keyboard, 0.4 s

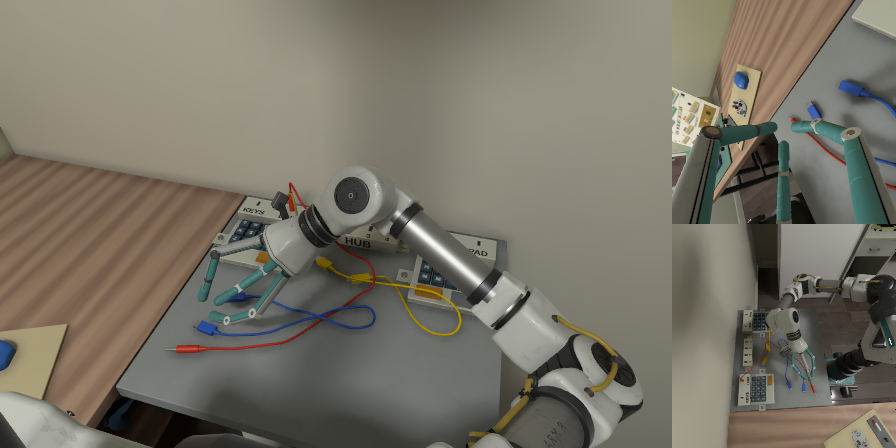R -198 575 467, -77 63 -11, 64 76 -13, 22, tips 0 -17 199, 15 9 199, -15 9 200. Base. Camera 673, -1 67 75, 100 2 0

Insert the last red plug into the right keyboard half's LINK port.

> a10 f43 s14 i5 q5 j2
